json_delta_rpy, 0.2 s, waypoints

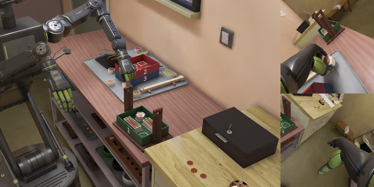R 559 -29 275, 0 0 -100, 100 0 0, 96, tips 15 -12 123, 21 106 124, 4 106 125, -13 107 122, -28 104 102. L 354 454 77, 15 -4 -99, -95 26 -16, 23, tips 15 -20 124, 14 -72 125, 6 -44 63, -10 -42 57, -22 -41 52. Base. Camera 1714 -603 1108, -64 55 -54, 65 76 0

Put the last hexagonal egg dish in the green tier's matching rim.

{"right": {"position": {"x": 0.6, "y": 0.1, "z": -0.3}, "rotation": {"roll": 0.1, "pitch": 0.0, "yaw": 0.0}}, "left": {"position": {"x": 51.4, "y": -4.7, "z": 15.2}, "rotation": {"roll": -0.1, "pitch": -0.2, "yaw": 4.1}, "grip": 0.08, "thumb": {"thumb_x": 1.0, "thumb_y": -14.6, "thumb_z": -2.9}, "index": {"index_x": 1.8, "index_y": 13.8, "index_z": -2.9}, "middle": {"middle_x": 0.0, "middle_y": -0.1, "middle_z": -0.2}, "ring": {"ring_x": -0.1, "ring_y": -1.1, "ring_z": -0.6}, "little": {"little_x": 0.2, "little_y": -0.5, "little_z": -0.6}}}
